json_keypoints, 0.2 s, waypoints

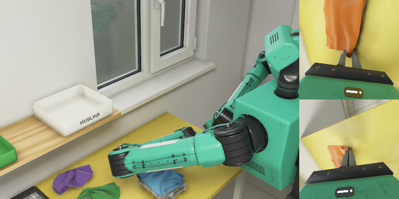R 493 -159 803, 47 -1 -88, -88 3 -47, 2. L 500 82 803, 47 -2 -88, -88 3 -47, 19. Base. Camera -458 1077 1907, 65 -58 -49, -67 -75 0
{"right": {"points": [436.7, -158.2, 908.5, 502.8, -159.6, 807.7, 483.5, -159.0, 797.4]}, "left": {"points": [443.6, 84.0, 908.5, 482.8, 82.8, 793.5, 517.0, 81.4, 811.7]}, "base": [0.0, 0.0, 0.000]}

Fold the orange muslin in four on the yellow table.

{"right": {"points": [436.4, -158.4, 908.4, 519.5, -160.4, 816.7, 466.8, -158.5, 788.5]}, "left": {"points": [443.6, 83.8, 908.6, 473.4, 82.9, 788.6, 526.6, 80.9, 816.9]}, "base": [-0.1, 0.1, 0.000]}
